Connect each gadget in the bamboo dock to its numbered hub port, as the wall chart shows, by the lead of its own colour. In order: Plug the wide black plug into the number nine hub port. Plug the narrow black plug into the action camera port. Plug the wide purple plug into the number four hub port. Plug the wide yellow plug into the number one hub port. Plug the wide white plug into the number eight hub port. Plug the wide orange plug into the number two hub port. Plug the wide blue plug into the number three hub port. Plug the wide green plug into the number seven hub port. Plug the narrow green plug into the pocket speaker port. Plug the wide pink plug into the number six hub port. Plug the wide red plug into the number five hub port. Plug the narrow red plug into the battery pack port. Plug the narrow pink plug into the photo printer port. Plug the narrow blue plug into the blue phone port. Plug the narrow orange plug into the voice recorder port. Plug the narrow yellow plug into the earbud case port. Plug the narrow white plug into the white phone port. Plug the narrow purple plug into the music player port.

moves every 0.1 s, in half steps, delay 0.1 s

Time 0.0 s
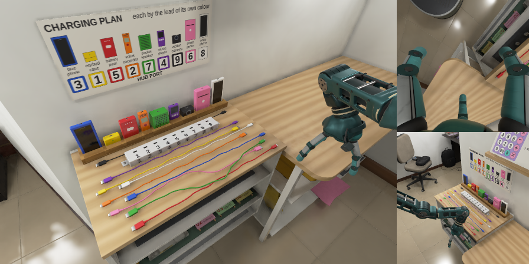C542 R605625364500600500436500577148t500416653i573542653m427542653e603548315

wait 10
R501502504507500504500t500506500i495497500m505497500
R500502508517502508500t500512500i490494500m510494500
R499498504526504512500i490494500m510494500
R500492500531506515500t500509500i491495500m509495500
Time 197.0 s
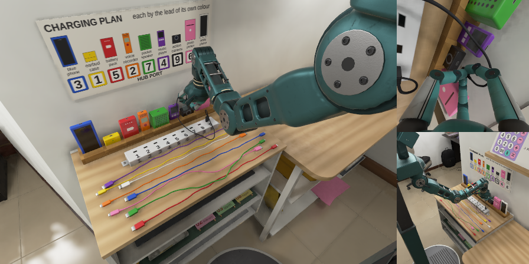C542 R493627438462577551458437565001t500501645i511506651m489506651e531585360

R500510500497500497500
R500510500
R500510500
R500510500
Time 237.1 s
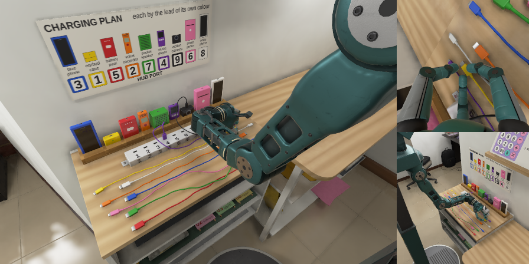C542 R541644420543578545446562443018t500481651i515509651m486508652e539592329

R498504500
hold
R500502500
hold
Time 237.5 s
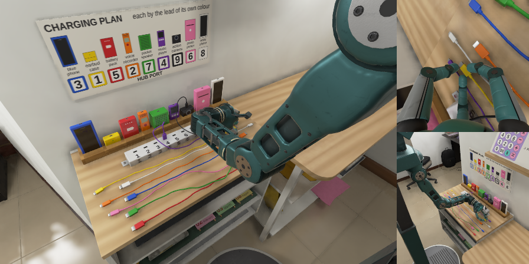C542 R541644420543578546446563443020t500481652i516509653m484509653e539592329

hold
R500502500501498498500t500502500i499499500m501499500
R502502500t500504499i495497498m505497498
Rt500507497i491495496m509495496
R502502501502500500500t500506497i491495496m509495496
R502502501
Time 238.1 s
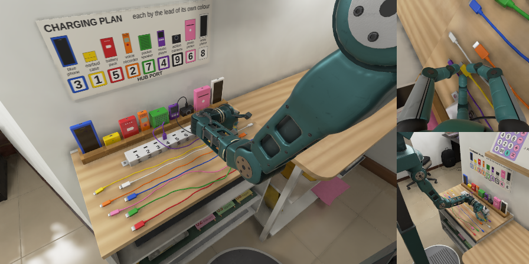C542 R541645420543577546448563443015t500485651i514508652m486508652e539592329

hold
hold
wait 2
R500486500
R500468500502500500500
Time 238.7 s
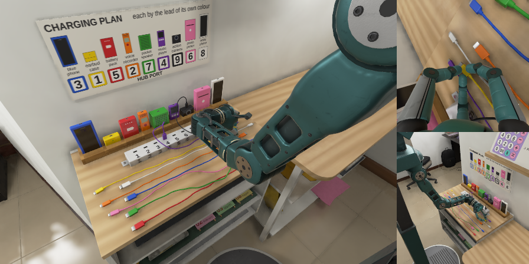C542 R541645420543577547448564444012t500489649i514508652m487508652e539592329

R498448499509504502500
R495432495512506505500
R485416491517508510500
R475410484524510514500
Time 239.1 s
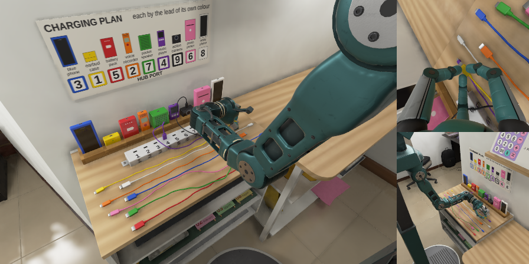C542 R540632419543575551444566450012t500489649i514508652m487508652e540593325

R458420474530512521500
R444442467535514524500
R433482465537516524500
R429520466539518523500
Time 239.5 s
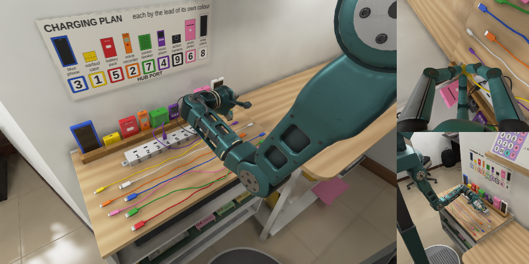C542 R532617414537569562432566468012t500489649i514508652m487508652e540594322

R435552471536516522500
R447570478534514518500
R464570489526512514500
R479560497519508510500
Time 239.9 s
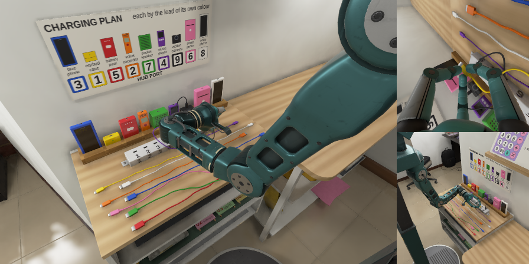C542 R518626408536555576420559495012t500489649i514508652m487508652e533592322

R490546501510504508500
R494532501503502505500
R497520503501500504500
R496512507
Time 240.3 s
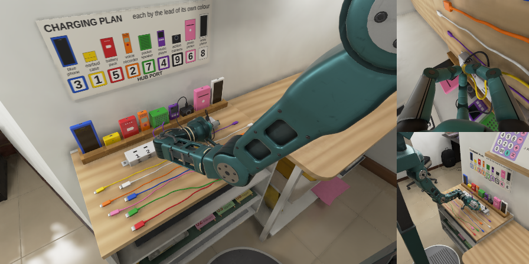C542 R515637408536549579416555504009t500489649i512507651m488507651e526589327

R496510507
R495508505
R497508505m506496497
R495510505
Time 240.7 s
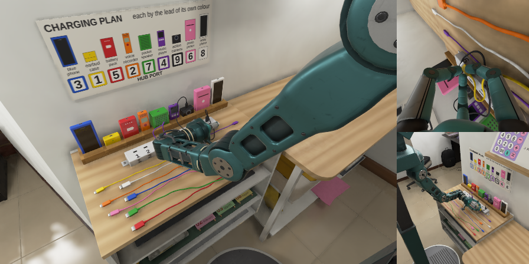C542 R514638410536549580416554504009t500489649i512507651m488507651e523587329

R496510507
R496512507t500501500
hold
hold
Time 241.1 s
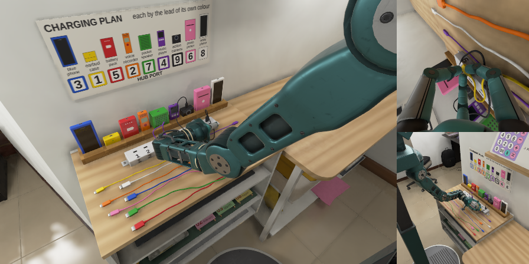C542 R514639410536548580416554505009t500489649i512507651m488507652e522586330

hold
Ri497498499m508495496
hold
R500502502495500497500
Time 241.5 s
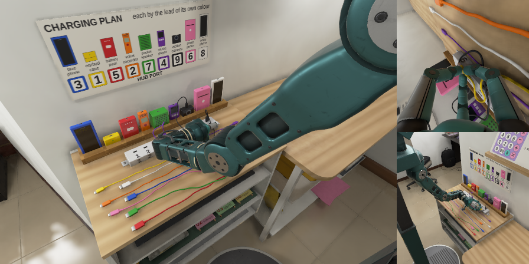C542 R513639410535549580416554504007t500490649i509505649m487507652e522586330

R502498501483498490500t500497501i501500500m504497497
R503496503474498486500t500493502i505503502m499500499
R501494504469498483500t500491503i507504502m496502500
R500494506466498482500i507504503
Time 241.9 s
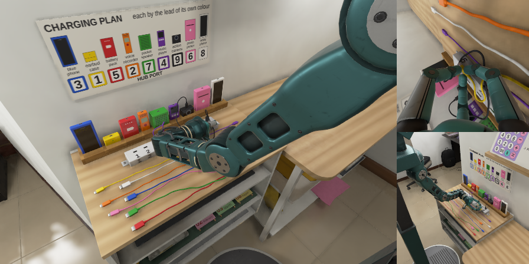C542 R513639411538555575419559498010t500487650i510506650m487508652e522587330

R498492507466498482500i505503502m496502501
R496492507469498483500m496502501
R494494510469498483500m497502501
R494494510471498485500
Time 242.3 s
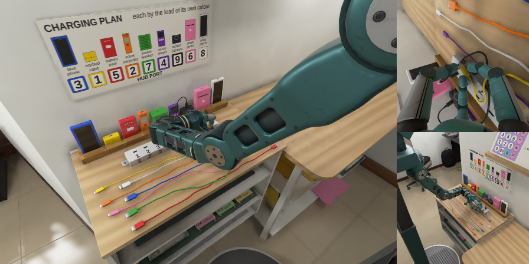C542 R513638411545566560428566481022t500481652i517510653m484509652e520584334

R497496505483498492500m499500501
R500498500m501500500
R501498498500500500500
hold
